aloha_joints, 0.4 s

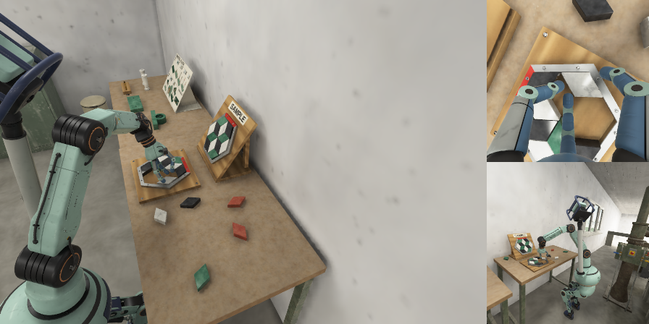R joints -57 25 91 -38 69 -104, 363 356 67, 32 -31 -90, -95 -3 -32, 46, tips 0 -15 147, 54 31 146, -13 8 147. Torso joints 151. Base. Camera 278 -595 871, 33 70 -63, 91 -41 3
[-0.988, 0.439, 1.585, -0.670, 1.199, -1.823, 0.32, 0.000, -0.015, 0.147, 0.054, 0.031, 0.146, -0.013, 0.008, 0.147, 0.151, 0.000, 0.000, 0.000]

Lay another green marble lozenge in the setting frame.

[-0.991, 0.431, 1.576, -0.666, 1.215, -1.832, 0.33, 0.000, -0.028, 0.147, 0.032, 0.018, 0.147, -0.027, 0.015, 0.147, 0.151, 0.000, 0.000, 0.000]
